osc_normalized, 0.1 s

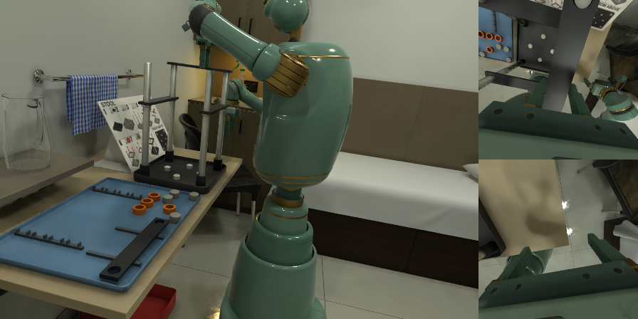R 330 -348 899, 0 0 -100, 0 -100 0, 110. L 412 -107 1200, 1 0 -100, -1 -100 0, 41. Base. Camera 24 1171 1231, 15 -94 -29, -98 -19 11

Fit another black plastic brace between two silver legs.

[0.000, 0.000, 0.000, 0.000, 0.000, 0.000, -1.00, 0.002, 0.001, -0.072, 0.000, 0.000, 0.000, 0.44, 0.000, 0.000, 0.000]
